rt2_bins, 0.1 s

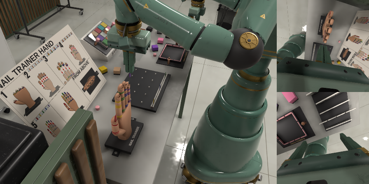R 366 -189 107, 0 0 -100, 0 -100 0, 110. L 345 531 282, 0 -1 -100, 98 17 -1, 1. Base. Camera 46 1017 693, 36 -65 -67, -87 -49 1

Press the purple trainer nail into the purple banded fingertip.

0 128 128 128 128 128 128 0 128 129 127 128 128 128 255 128 128 128
